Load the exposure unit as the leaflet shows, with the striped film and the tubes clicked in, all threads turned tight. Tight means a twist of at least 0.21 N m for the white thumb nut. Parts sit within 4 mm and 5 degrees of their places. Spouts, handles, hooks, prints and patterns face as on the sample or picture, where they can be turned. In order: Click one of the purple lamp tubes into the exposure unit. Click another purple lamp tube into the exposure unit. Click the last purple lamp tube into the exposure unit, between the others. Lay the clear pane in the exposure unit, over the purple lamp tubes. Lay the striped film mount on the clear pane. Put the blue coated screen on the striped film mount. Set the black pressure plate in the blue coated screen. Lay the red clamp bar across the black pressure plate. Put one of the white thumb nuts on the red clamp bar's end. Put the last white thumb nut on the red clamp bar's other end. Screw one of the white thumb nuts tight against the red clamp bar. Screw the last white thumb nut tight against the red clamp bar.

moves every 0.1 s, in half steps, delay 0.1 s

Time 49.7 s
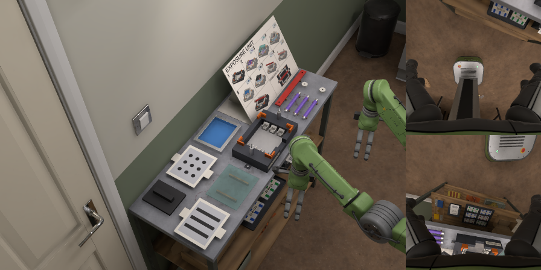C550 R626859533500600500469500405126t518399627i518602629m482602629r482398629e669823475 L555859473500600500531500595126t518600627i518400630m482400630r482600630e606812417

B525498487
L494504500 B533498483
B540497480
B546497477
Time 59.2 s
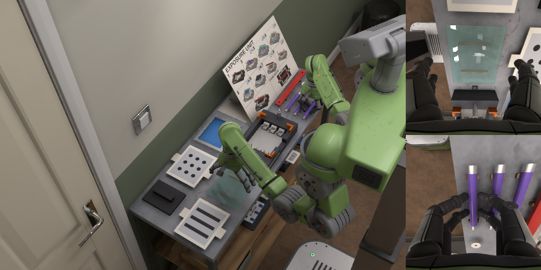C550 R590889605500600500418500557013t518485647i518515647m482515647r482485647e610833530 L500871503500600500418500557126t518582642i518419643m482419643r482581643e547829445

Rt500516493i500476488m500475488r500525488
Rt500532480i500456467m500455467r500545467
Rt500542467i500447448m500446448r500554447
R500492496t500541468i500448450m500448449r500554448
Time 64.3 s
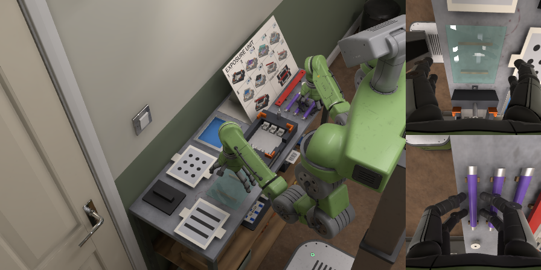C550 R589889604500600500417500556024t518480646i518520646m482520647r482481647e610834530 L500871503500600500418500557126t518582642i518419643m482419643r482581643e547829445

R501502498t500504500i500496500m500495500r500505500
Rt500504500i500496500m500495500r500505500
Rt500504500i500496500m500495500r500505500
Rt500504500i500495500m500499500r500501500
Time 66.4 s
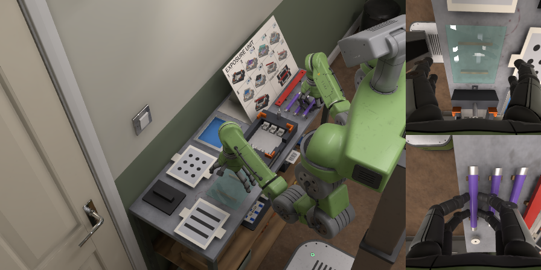C550 R589886604500600500417500556008t518489645i518513645m482512645r482488645e610832530 L500871503500600500418500557126t518582642i518419643m482419643r482581643e547829445

R491464482
R481454470
R467442454
R454434441
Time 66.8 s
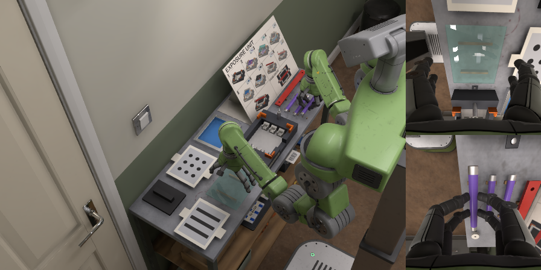C550 R585876598500600501417500556008t518489645i518513645m482512645r482488645e610830526 L500871503500600500418500557126t518582642i518419643m482419643r482581643e547829445

R442434433
R433438428e497468474 Le500502500
R426446429
R420452433499500502500
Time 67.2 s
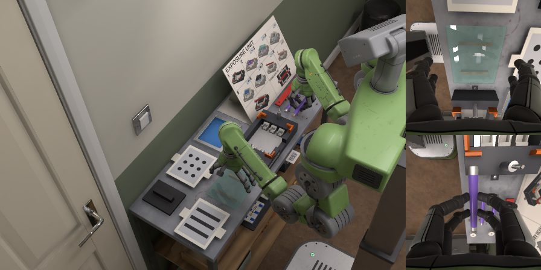C550 R571863584500600501417499556008t518489645i518513645m482512645r482488645e609824521 L500871503500600500418500557126t518582642i518419643m482419643r482581643e547829445

R413460436500500504500
R409466441503500508500
R404478445506500514500e485500495
R400492450512500522500e490520488
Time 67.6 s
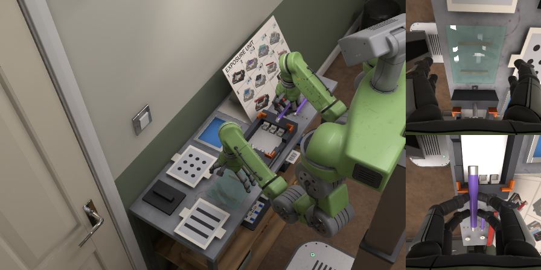C550 R552856572495600504417494556008t518489645i518513645m482512645r482488645e606823519 L500871503500600500418500557126t518582642i518419643m482419643r482581643e547829445

R403518458521500533500e495518493 Le500498500
R410540466529500544500
R432554475528500546500
R457562483521500538500
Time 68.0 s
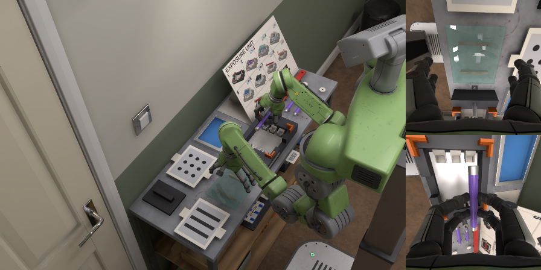C550 R533863565471593521423464552008t518489645i518513645m482512645r482488645e612832513 L500871503500600500418500557126t518582642i518419643m482419643r482581643e547828445

R477554493512500524500
R490540497506500514500
R496526498
R501518498
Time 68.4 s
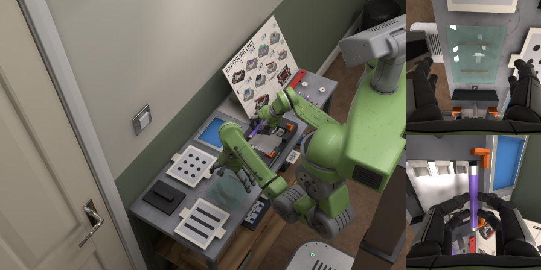C550 R529872565461588527427453550008t518489645i518513645m482512645r482488645e618837509 L500871503500600500418500557126t518582642i518419643m482419643r482581643e547828445

R501510498
hold
hold
Re496526503
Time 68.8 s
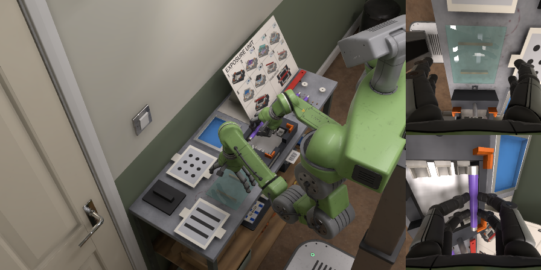C550 R529874565460588527427452550008t518489645i518513645m482512645r482488645e618837509 L500871503500600500418500557126t518582642i518419643m482419643r482581643e547828445

Re496526503
hold
R501500498
R503508499
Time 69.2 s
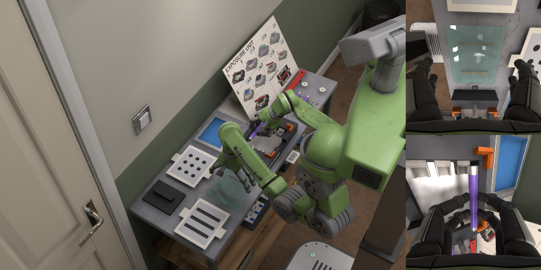C550 R529874565460588527428452550008t518489645i518513645m482512645r482488645e618838509 L500871503500600500418500557126t518582642i518419643m482419643r482581643e547828445

R503516499
R502528501503498499500
R502534501
R503534499
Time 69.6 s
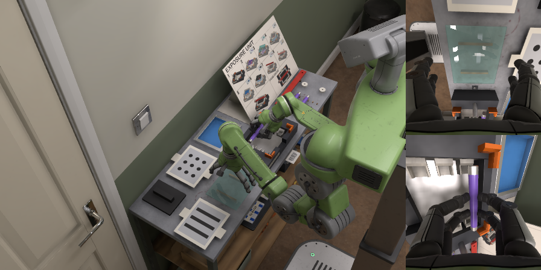C550 R530878565461588527427452549008t518489645i518513645m482512645r482488645e619839509 L500871503500600500418500557126t518582642i518419643m482419643r482581643e547828445

R503528499
R503522499t500538471i500448450m500447450r500552453
R501516498
R500516500
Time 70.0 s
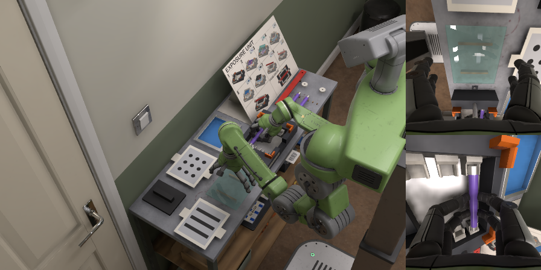C550 R530885565461588527427452549008t518489645i518513645m482512645r482488645e620840508 L500871503500600500418500557126t518582642i518419643m482419643r482581643e547828445

R497520501
R496526503
R494532504t500539470i500448452r500552451
R494538504
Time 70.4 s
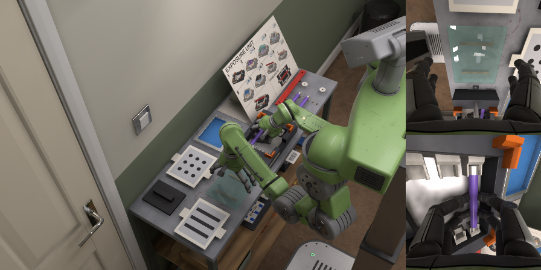C550 R530885565459586529428450548008t518489644i518513645m482512645r482488645e620840508 L501870502499600500418499557126t518582642i518419643m482419643r482581643e547828445

R493542505496500496500
hold
R493538505
R496528504t500538471m500447451r500551453
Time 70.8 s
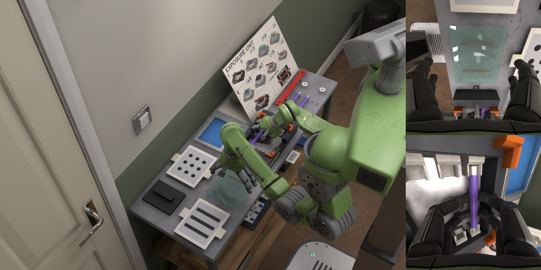C550 R530885565458586529429449548008t518489644i518513645m482513645r482489644e620840508 L501870502499600500418499557126t518582642i518419643m482419643r482581643e547829445

R496518503
R499510502
R500502500
R501496498
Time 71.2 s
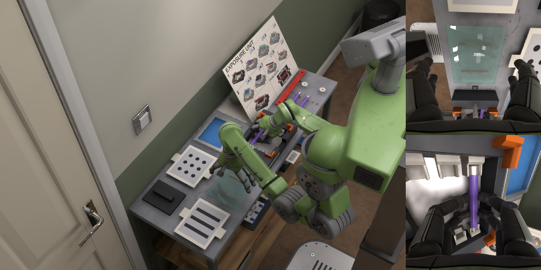C550 R530885565459587528428451548008t518489644i518513645m482512645r482488645e620840508 L500871503500600500418500557126t518582642i518419643m482419643r482581643e547829445

R501494498
R501492498
R501490498
hold
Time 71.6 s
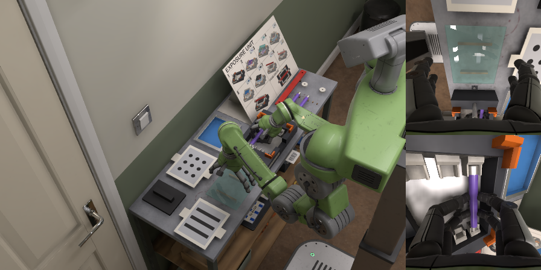C550 R530885565460588527427452549008t518489644i518513645m482512645r482488645e620840508 L500871503500600500418500557126t518582642i518419643m482419643r482581643e547829445

hold
Rt500522488i500468481m500467481r500533481
Rt500501500i500499500m500499500r500501500
Rt500499500i500501500m500501500r500499500
Rt500499499i500501500m500501500
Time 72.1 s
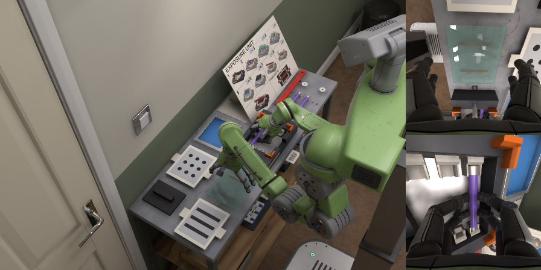C550 R530884565460588527427452549011t518486646i518513646m482513646r482486646e620840508 L500871503500600500418500557126t518582642i518419643m482419643r482581643e547828445

Rt500500499i500502500m500502500r500501499
Rt500500499m500502500r500501499
Ri500502500m500502500r500501499
hold
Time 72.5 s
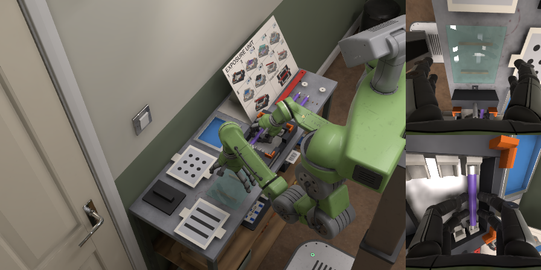C550 R530884565460588527427452549015t518484645i518515646m482515646r482484646e620840508 L500871503500600500418500557126t518582642i518419643m482419643r482581643e547828445

R503494499r500501499
R504484497
R507464499497500496500r500502499
R511442501495500493500t500501500
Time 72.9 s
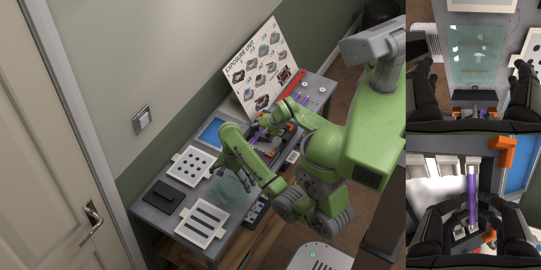C550 R530881565461588527427452549015t518484645i518516646m482515646r482484645e619839508 L500871503500600500418500557126t518582642i518419643m482419643r482581643e547828445

R519424512488500483500t500499501i500502501m500503501r500498501
R529412526480500470500t500497501i500503500r500496501
R538414544475502461500i500503501
R547426562473502460500t500497501m500502500r500497501
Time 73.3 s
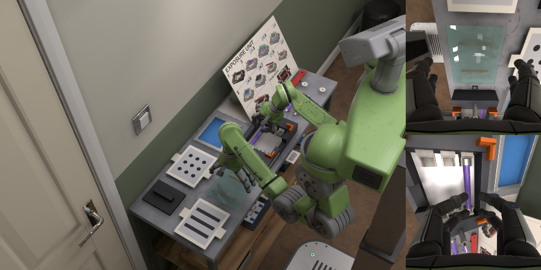C550 R535865569475595517421469553019t518483645i518518646m482518647r482483646e607832517 L500871503500600500418500557126t518582642i518419643m482419643r482581643e547828445

R558448572475502465500
R566468578482502473500
R574488580488500483500e488448546 Le500502500
R579504578494500490500
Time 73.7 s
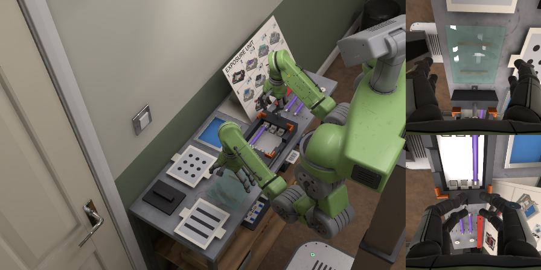C550 R546857582495600504418494556022t518481646i518519647m482519647r482481646e599821527 L500871503500600500418500557126t518582642i518419643m482419643r482581643e547829445

R581520575498500495500
R579532569
R578540562501500498500
R577550557
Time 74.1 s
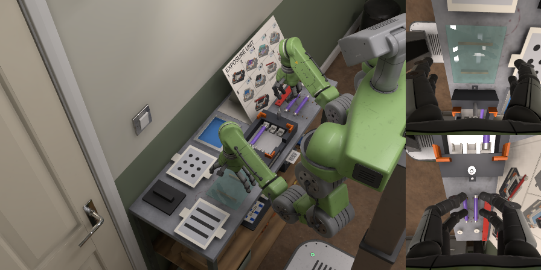C550 R564861600499600500417499556022t518481646i518519647m482519647r482481647e602819535 L500871503500600500418500557126t518582642i518419643m482419643r482581643e547829445

R570554547
R556552535
R540544523
R523534512
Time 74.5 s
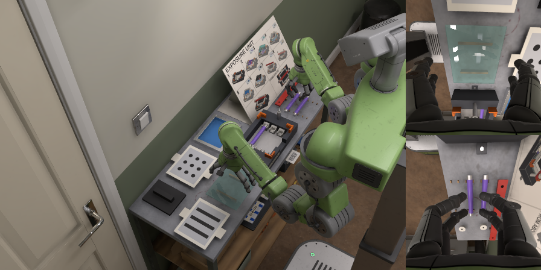C550 R578873609500600499417500556022t518481646i518519647m482519647r482481647e605824538 L500871503500600500418500557126t518582642i518419643m482419643r482581643e547829445

R512524504
R504514500
R503508499
R502504496
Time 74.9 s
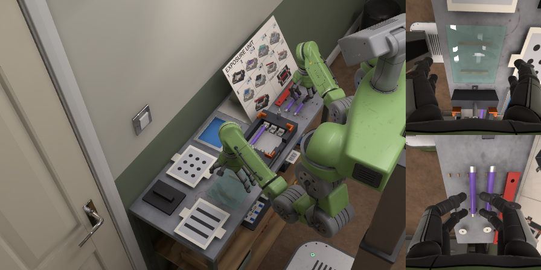C550 R580877611500600500417500556022t518481646i518519647m482519647r482481647e606825538 L500871503500600500418500557126t518582642i518419643m482419643r482581643e547829445

R502502496
hold
hold
hold
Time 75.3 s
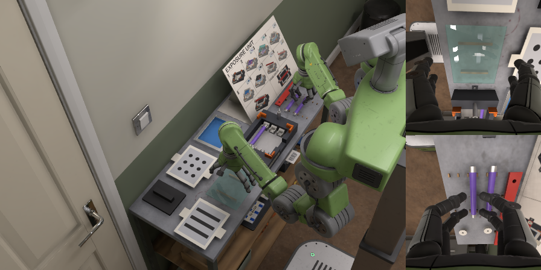C550 R580878610500600500417500556022t518481646i518519647m482519647r482481647e606826538 L500871503500600500418500557126t518582642i518419643m482419643r482581643e547829445

R501506498
R501514498
R501528498
R501536498500502500500
R501536498
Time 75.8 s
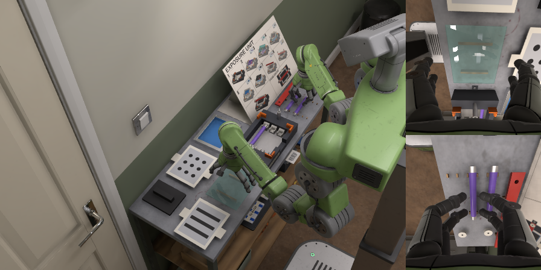C550 R580883610500600500417500556022t518481646i518519647m482519647r482481647e606828538 L500871503500600500418500557126t518582642i518419643m482419643r482581643e547829445

R501528498
R501520498
R502516496
hold
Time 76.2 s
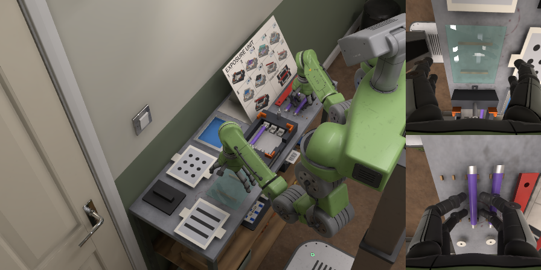C550 R581889611500600500418500557022t518481646i518519647m482519647r482481647e606829538 L500871503500600500418500557126t518582642i518419643m482419643r482581643e547829445

hold
hold
Rt500502500i500497500m500498500r500503500
R499500497t500504500i500495500m500495500r500505500
Rt500504500i500495500
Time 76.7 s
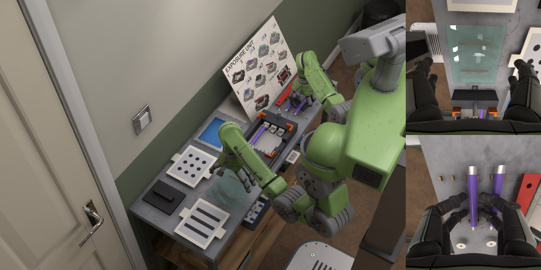C550 R580889611500600500418500557019t518483646i518517647m482517646r482483647e606830538 L500871503500600500418500557126t518582642i518419643m482419643r482581643e547829445

R501502498t500504500i500495500m500495500r500505500
Rt500504500i500495500m500495500r500505500
Rt500499500i500495500m500498500r500501500
R501502498t500509496i500487494m500487494r500513494
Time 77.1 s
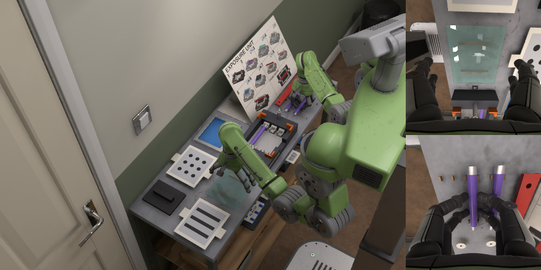C550 R580889611500600500418500557013t519485647i518514647m482514647r482485647e606829538 L500871503500600500418500557126t518582642i518419643m482419643r482581643e547829445

Rt500526485i500464477m500464477r500537477
Rt500540472i500450456m500450456r500552456
Rt500542469i500448451m500448451r500554450
Rr500553451
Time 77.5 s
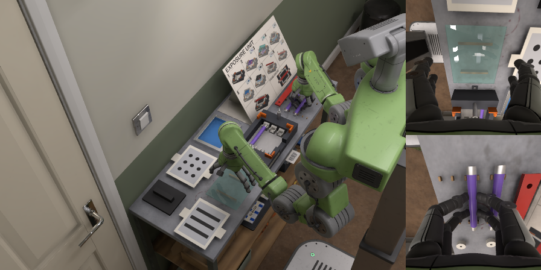C550 R581890611500600500418500557008t519487645i518511645m482512645r482488645e606830538 L500871503500600500418500557126t518582642i518419643m482419643r482581643e547829445

Rt500540470
R501498498
R501490498
R499480497
R498462495
R496448491
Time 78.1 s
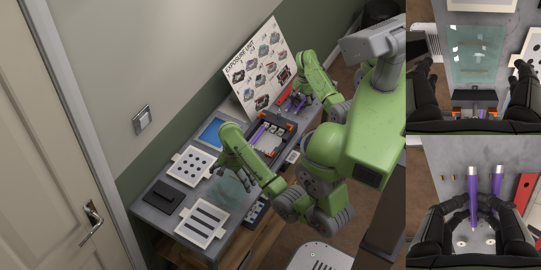C550 R580887610500600500418500557008t519487645i518512645m482512645r482488645e606829538 L500871503500600500418500557126t518582642i518419643m482419643r482581643e547829445

R488426487499500497500
R480412481
R468408470497500496500
R456412458496500496500
